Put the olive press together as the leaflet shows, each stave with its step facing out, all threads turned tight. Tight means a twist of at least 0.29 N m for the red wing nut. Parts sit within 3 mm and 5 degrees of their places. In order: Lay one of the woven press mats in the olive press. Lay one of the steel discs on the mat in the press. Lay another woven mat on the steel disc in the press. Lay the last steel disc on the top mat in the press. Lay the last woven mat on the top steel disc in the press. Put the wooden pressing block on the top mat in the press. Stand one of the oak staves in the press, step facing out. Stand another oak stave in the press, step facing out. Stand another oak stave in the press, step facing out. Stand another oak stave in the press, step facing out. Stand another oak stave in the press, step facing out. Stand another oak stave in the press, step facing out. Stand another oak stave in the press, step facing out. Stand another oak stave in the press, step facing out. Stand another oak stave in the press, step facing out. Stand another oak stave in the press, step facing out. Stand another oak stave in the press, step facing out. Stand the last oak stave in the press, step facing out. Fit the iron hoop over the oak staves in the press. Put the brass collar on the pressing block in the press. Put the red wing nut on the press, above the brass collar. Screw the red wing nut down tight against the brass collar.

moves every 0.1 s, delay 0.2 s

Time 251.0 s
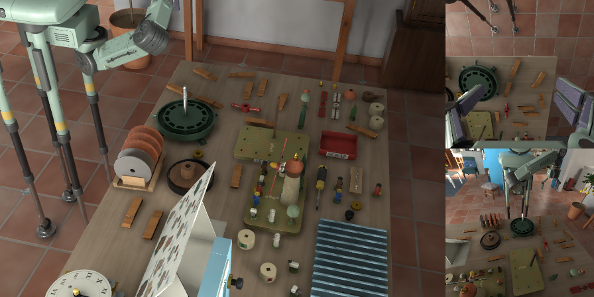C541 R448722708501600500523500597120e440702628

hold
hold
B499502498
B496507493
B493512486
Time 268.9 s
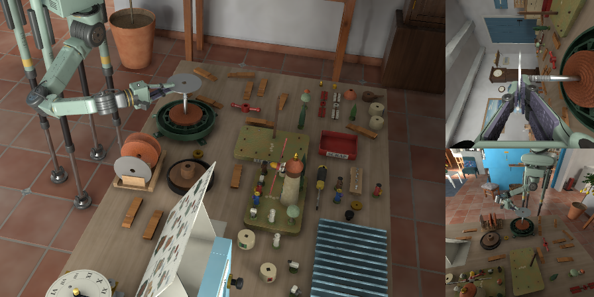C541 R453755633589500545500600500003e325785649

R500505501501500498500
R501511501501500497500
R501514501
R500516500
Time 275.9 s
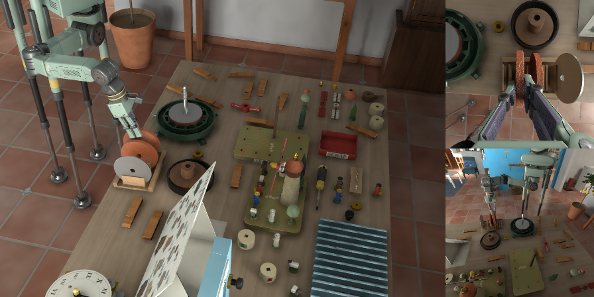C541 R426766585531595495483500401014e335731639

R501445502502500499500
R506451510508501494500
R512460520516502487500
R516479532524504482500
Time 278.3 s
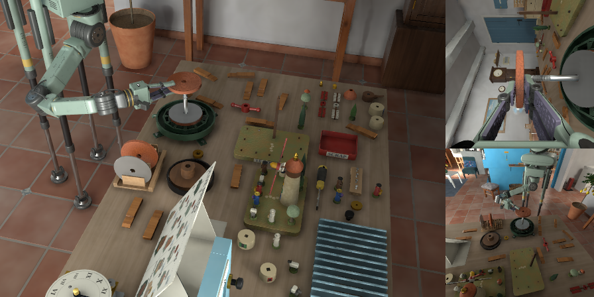C541 R453755633589501545499600500014e325784649

R500514500
R500516500500500501500
R500521500499500502500
R500527500498500503500
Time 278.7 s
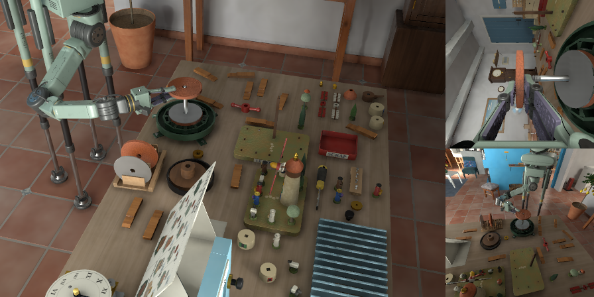C541 R454762633589501545499600500014e325787650

R500531500498500503500
R500531500499500503500
R500527501499500503500
R500521501499500502500
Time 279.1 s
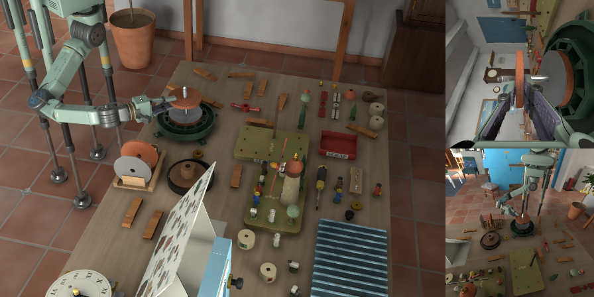C541 R454774633589506545495600497014e324790652

R500516500
R500513500
R500507500
hold
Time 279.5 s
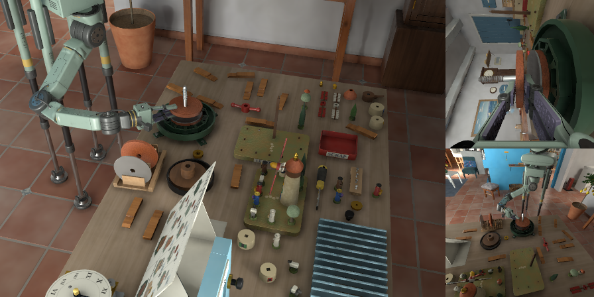C541 R454782633589508545493600496014e324793654

hold
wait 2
R500499500500500500510
R500499500500500500506
hold
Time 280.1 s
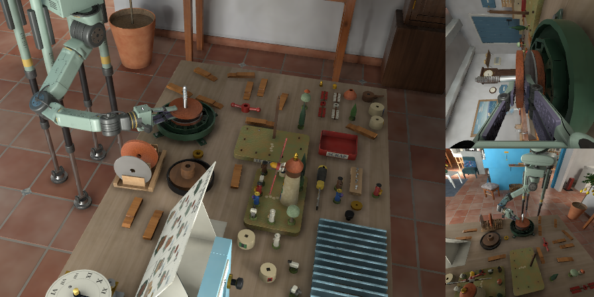C541 R454784633589508545493600496014e324794655

R500500500
R499500499
R492500496
R485499493
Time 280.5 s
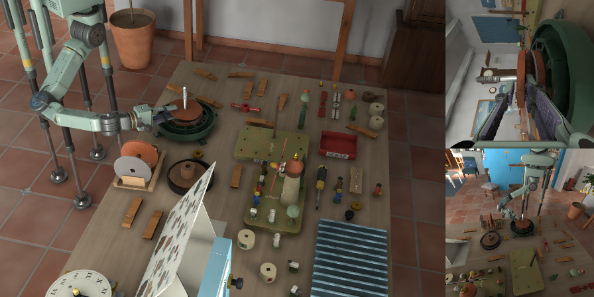C541 R454783633589508545493600496020e324794655

R482497491
R482494491
R480485488498500501500
R480476483494500503494
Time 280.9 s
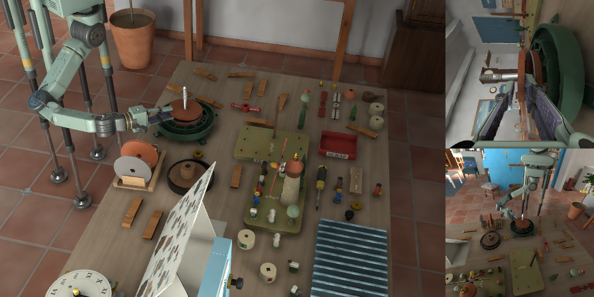C541 R448783631589508545493600496020e322794656

R481468471486499507500
R484466460478498510500
R484469453472497512500
R481474449469496512500
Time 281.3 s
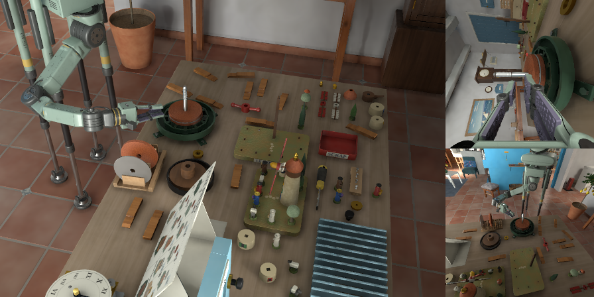C541 R440773622588517544488598486014e318783652

R478481445467494512500
R477488443467492512500
R476490442466491512500
R477489442466491512500
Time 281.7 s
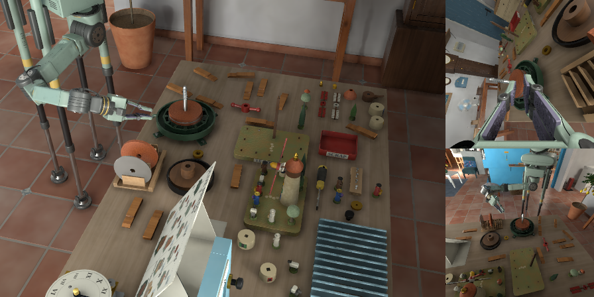C541 R431761597578553532475574438014e326753641

R479491441466491513500
R481496442468491514500
R484504447472492514500
R488512456477493512500
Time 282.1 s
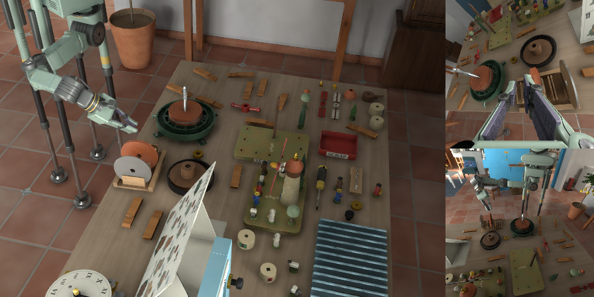C541 R422756572564576510477531408014e338738637

R494520473485496507500
R498523488493499503500
R499517496
hold
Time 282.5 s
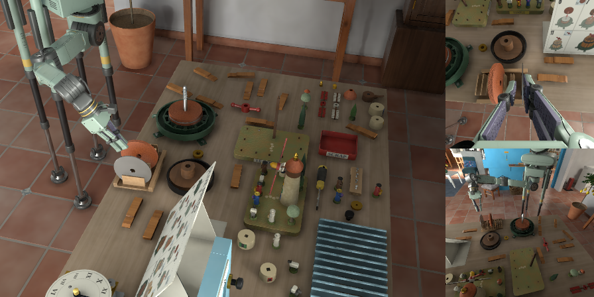C541 R418761556553584492484501401014e342736636

hold
hold
hold
hold
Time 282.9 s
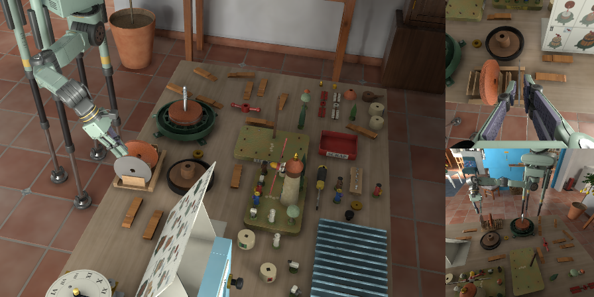C541 R418764556553584491483500401014e342737636

R500508500
R500515500
R500518500
R500517501
R500517501
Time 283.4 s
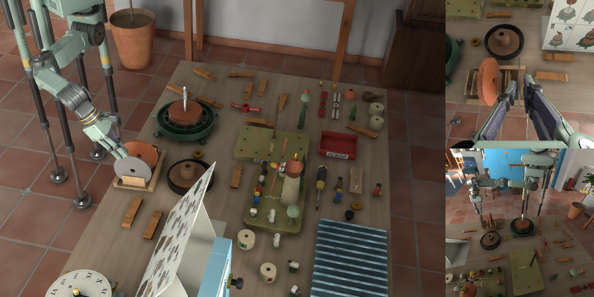C541 R418767556553585491483500401014e341739636

R500516501500500501486
R500510500
hold
hold
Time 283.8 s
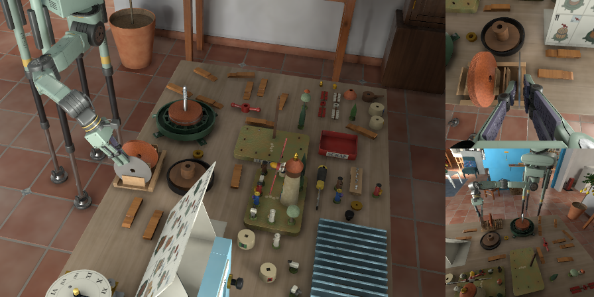C541 R418775556552585491483500401012e339743636

hold
hold
hold
hold
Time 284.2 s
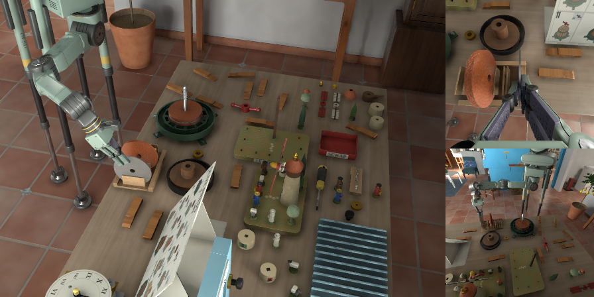C541 R418775556552585491483500401003e339743636

R500497500
R500487500
R501474500
R500463500
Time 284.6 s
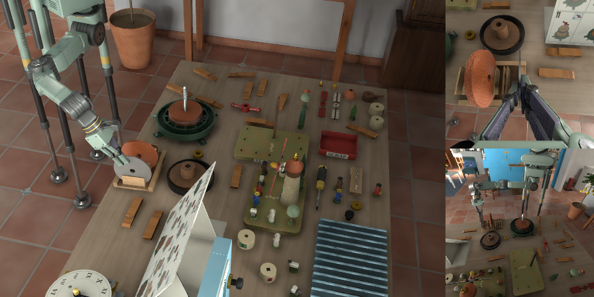C541 R418775556552585491483500401003e339743636

R500458500
R499451500
R501448502500501498500
R506449510503503495500
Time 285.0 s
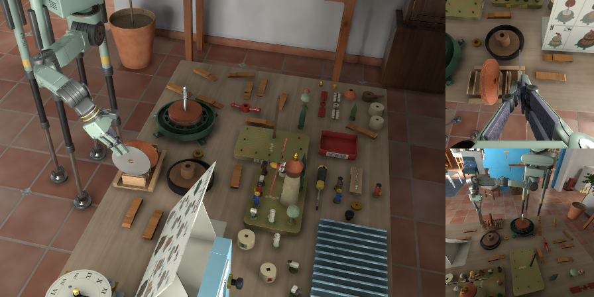C541 R418761556552585491483500401003e343735636

R512456520508504490500
R520473536516506484500
R526489549523507479500e465524503
R528501554527505479500
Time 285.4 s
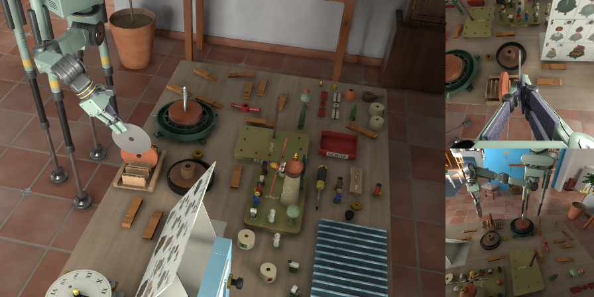C541 R420740561557582494480507402003e346726638

R529505555529503480500
R529506556530502482500
R528504556530501484500
R526502556530501486500
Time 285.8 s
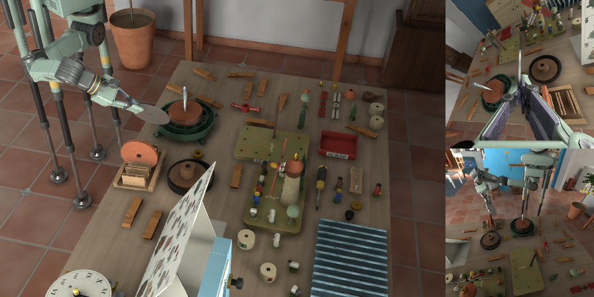C541 R432739583578560515480548415003e333740638

R525503556530500487500
R524508556531500489500
R523515556533499492500
R521521551533499494500
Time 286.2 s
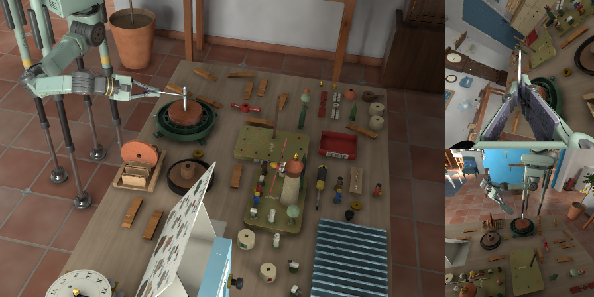C541 R443741608588532534491583445003e327758641

R518525543531498496500
R512526529522498497500
R506523515512499498500
R502513506
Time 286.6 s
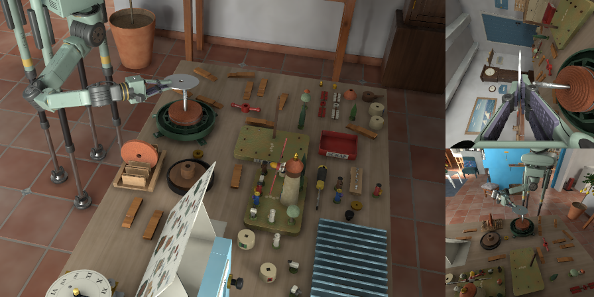C541 R452749629590506544499599489003e325778646

hold
R500500500500500500500
hold
R500500500
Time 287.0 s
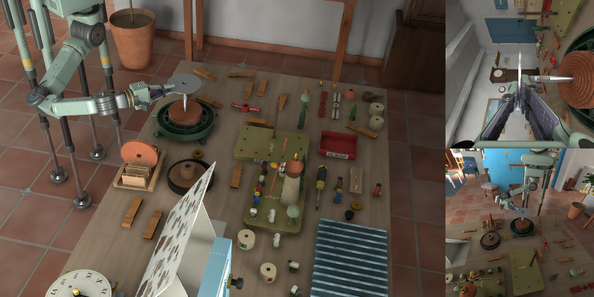C541 R453755633589500545500600500003e325785649

R500504501501500498500
R501509502
R501513501501500498500
R500514501500500499500
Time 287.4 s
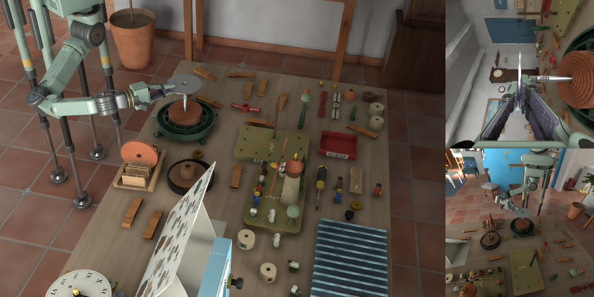C541 R453756633589500545500600500003e325785650

R500517500499500501500
R500521500498500503500e497499501
R500527500498500505500e496498501
R500530500498500506500
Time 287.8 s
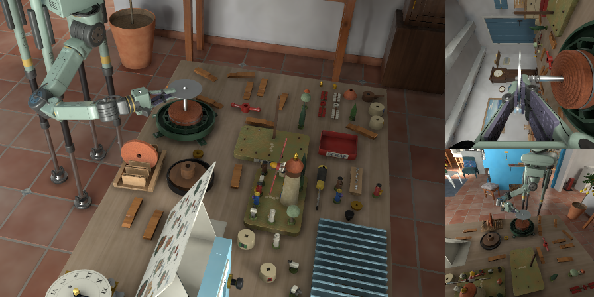C541 R454763634589500545500600500003e325789652

R500526500498500505500
R500521501498500503500
R500516501
R500512500
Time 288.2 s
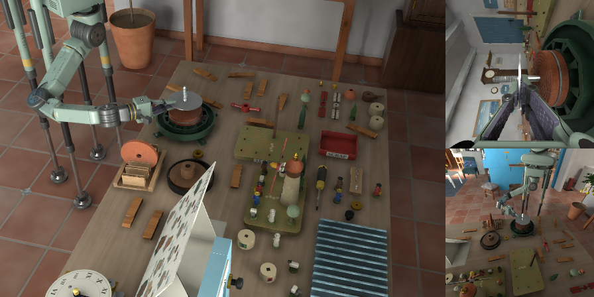C541 R454775634589509545492600496003e323789652

R500506500500500500500
hold
hold
hold
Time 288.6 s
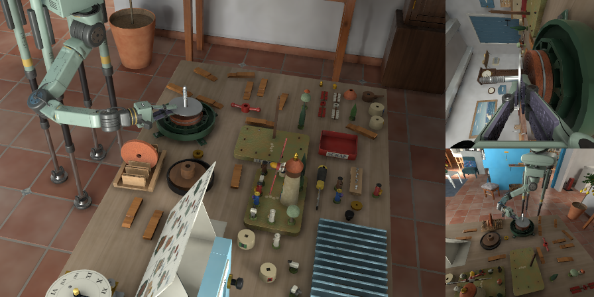C541 R454781634589511544491599495003e323791653

hold
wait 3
R499499500500500500510
R499499500500500500507
hold
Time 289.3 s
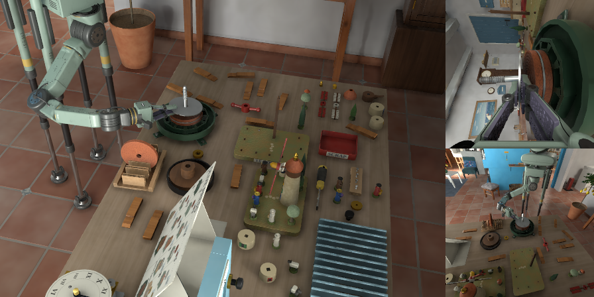C541 R454780634589511544490599495003e323790653

hold
R497499498
R490498495
R484497492
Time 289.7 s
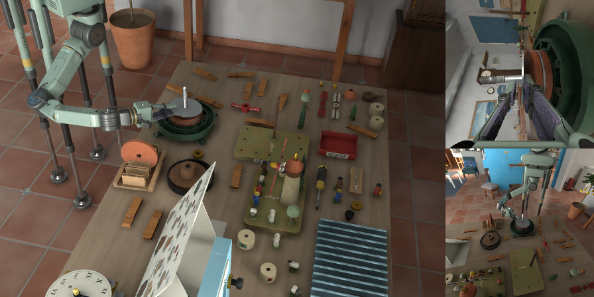C541 R454780634589511544490599495013e323790653

R482497491
R480492490499499500500
R479483488498499501500
R480478480491498505512
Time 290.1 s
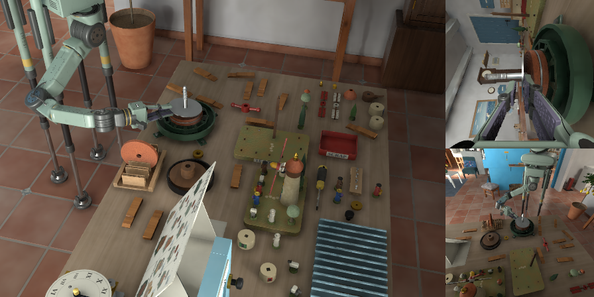C541 R447779630589511544490599495013e320789655

R482479470480496511500
R484482462473494514500
R486485459470492515500
R487489457469490516500
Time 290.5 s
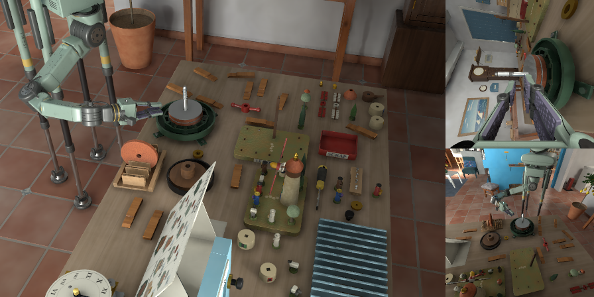C541 R439771622586525544483596479019e318777650

R486491456469488516500
R485490456471488517500
R482487456471487518500
R482486458471487518500
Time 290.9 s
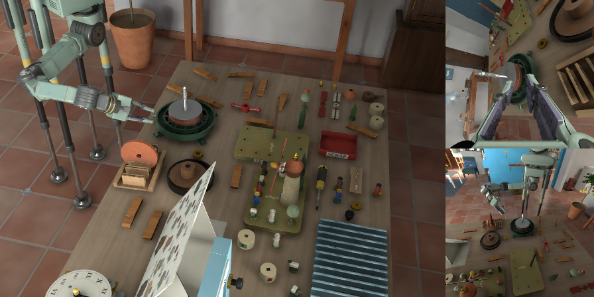C541 R433766603570561536471571436025e327753640

R483486460471487519500
R488491465473488518500
R493497471475489515500
R497507479482492511500
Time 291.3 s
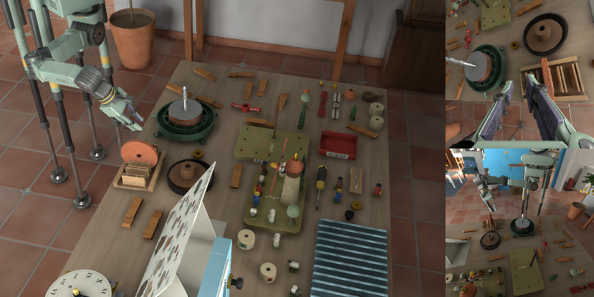C541 R426758583543590512475525406025e341730638

R498516489490496506500
R500518496
hold
hold
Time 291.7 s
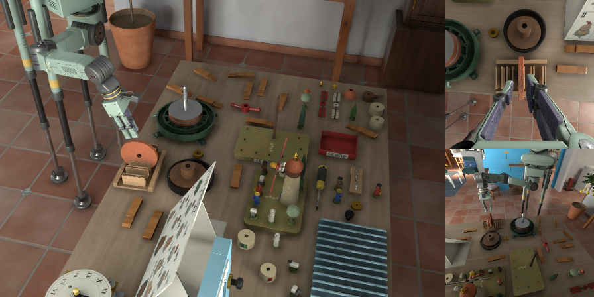C541 R425762576530595495483500401025e342728638

hold
R500507500
R499514500
R499518500
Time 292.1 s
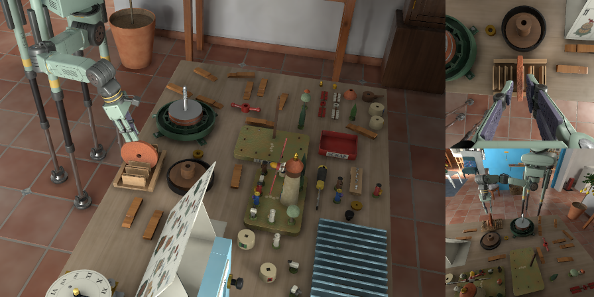C541 R425763576530595495483500402025e342728638

R500517500
R501516500
R500513500500499500482
R500508500
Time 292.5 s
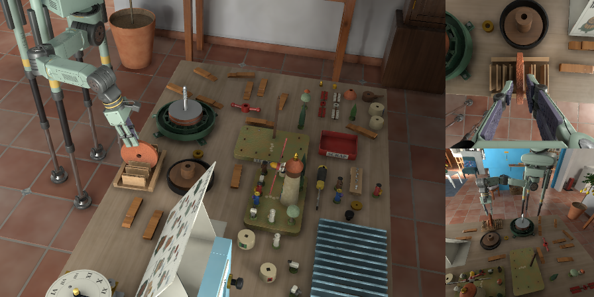C541 R424771576530595495483500402025e340732638

hold
hold
hold
hold
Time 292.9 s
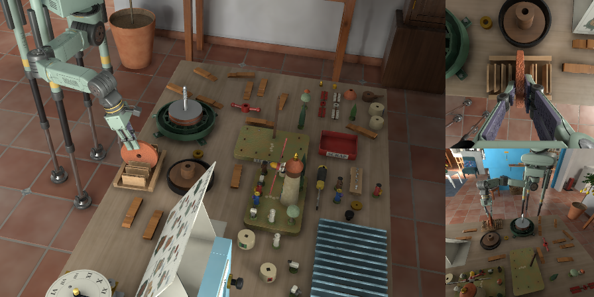C541 R424773575530595495483500401014e340733637

hold
hold
R500498500
R500488500
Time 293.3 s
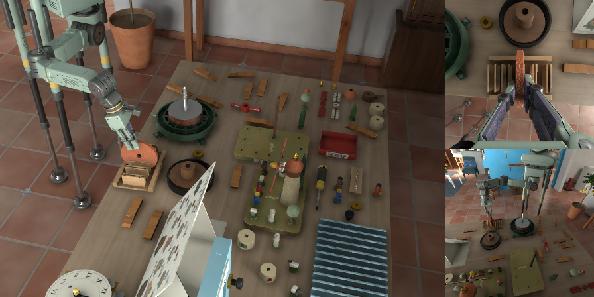C541 R425773575530595495483500401014e340733637

R500476500
R500467500
R500461500
R500455500
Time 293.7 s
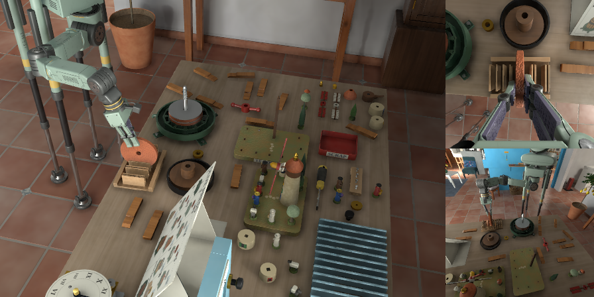C541 R424769575531595495483500401014e340731638

R500450501
R503449505502501497500
R507453512507503493500
R514466527515505486500
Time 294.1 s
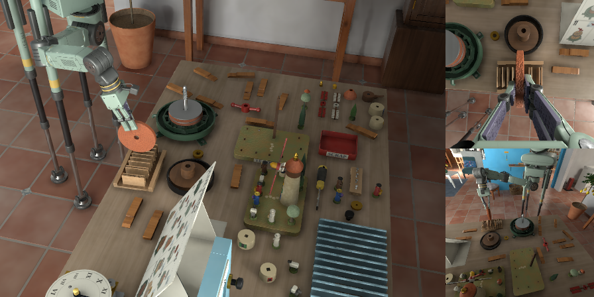C541 R424749576531595495483501401014e346721639

R520483541522507480500
R521497549527507479500
R521504554530508480500
R521504553531508482500
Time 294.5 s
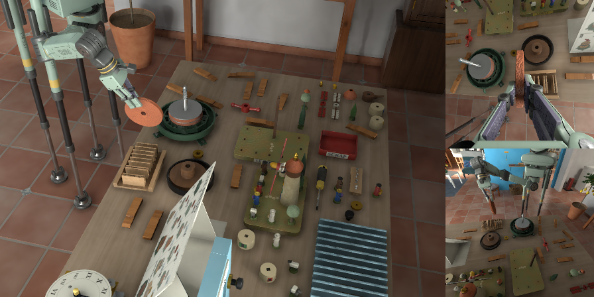C541 R430734587548587511479523405014e345720640

R522501550531508483500e475544501
R523501545532508484500e480544502
R523503541533508485500
R523511537533508485500
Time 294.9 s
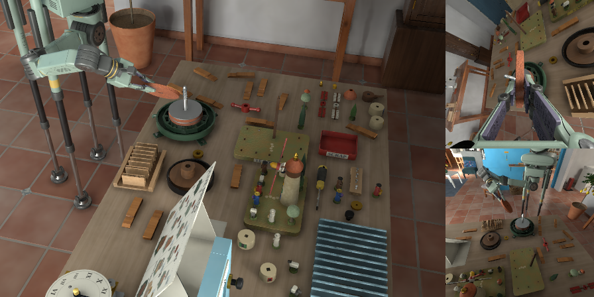C541 R439735609571560537480567428014e333738639

R521521533532508486500
R520530530532508488500
R517534525528507490500
R510530517518504493500
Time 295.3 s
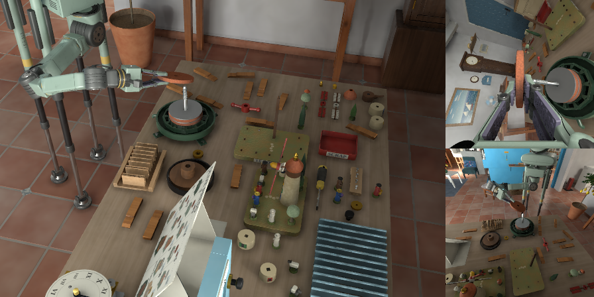C541 R448740625585524548491595470014e326761641

R505525510509502496500
R502514504504501498500
hold
hold
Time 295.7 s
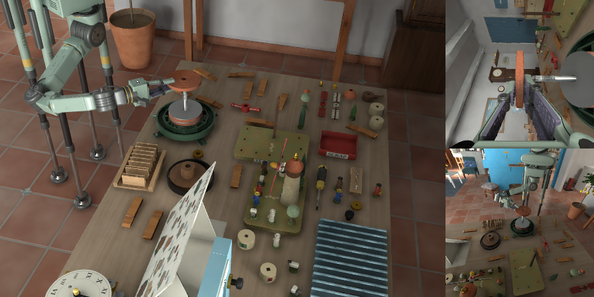C541 R453753633589501545500600499014e324782648

hold
R500506500
R501511500
R501514500
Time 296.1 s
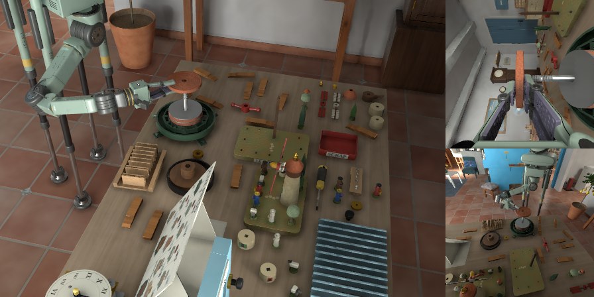C541 R453754633590500545500600500014e324783649

R500515500
R500516500
R500519500499500501500
R500525500498500503500
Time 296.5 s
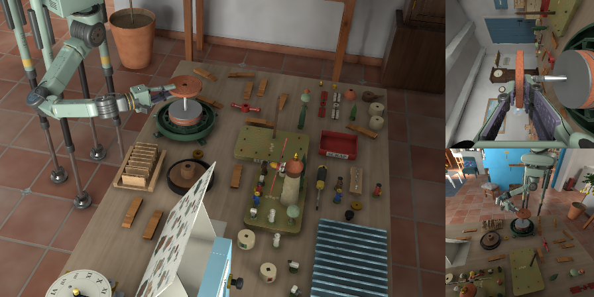C541 R454759633589500545500600500014e324786650

R500530500498500504500
R500528500498500504500
R500522500
R500517500
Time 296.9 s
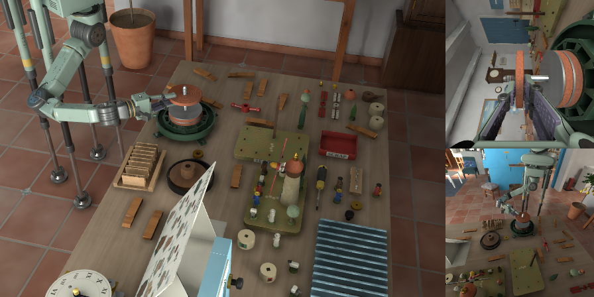C541 R454772633589504545496600498014e324790653

R500513500500500501500
R500507500
hold
hold
